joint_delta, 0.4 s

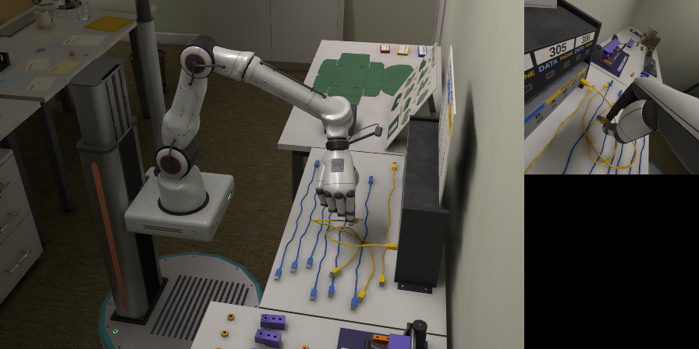R joints 2 12 104 -62 71 90, 624 -147 105, 16 1 -99, 2 -100 -1, 0, tips 21 51 177, 23 80 178, 9 64 89, -14 60 80, -31 59 73. Torso joints 354. Base. Camera 720 -1508 1144, -21 81 -55, 97 23 -3

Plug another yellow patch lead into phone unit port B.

R506537469488501523501t504521493i503481493m500500500r500502499l501500500 B500500500
